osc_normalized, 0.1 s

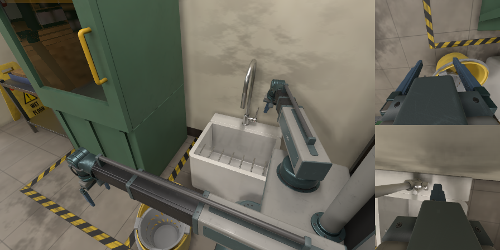R 237 -757 452, 14 -29 -95, -99 0 -14, 0. L 793 170 440, 0 0 -100, 0 -100 0, 80. Camera 192 423 1200, 38 -69 -61, -90 -44 -5

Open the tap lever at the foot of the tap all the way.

[0.027, -0.033, 0.000, 0.000, 0.000, 0.000, 1.00, 0.000, 0.000, 0.000, 0.000, 0.000, 0.000, -1.00]
